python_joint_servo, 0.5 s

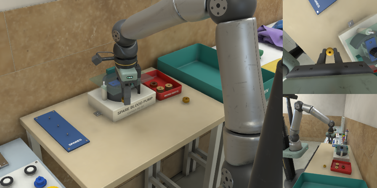R joints 22 17 24 106 -8 59 -59, 502 -17 120, 0 0 -100, 90 -45 0, 24. Torso joints 414. Camera -239 576 710, 64 -57 -52, -66 -75 1
arm.servo_j([0.391, 0.289, 0.421, 1.858, -0.138, 1.022, -1.022])
arm.gripper.move(0.024)
torso.move(0.414)

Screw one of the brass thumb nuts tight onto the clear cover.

arm.servo_j([0.448, 0.540, 0.616, 1.394, -0.311, 1.308, -1.945])
arm.gripper.move(0.000)
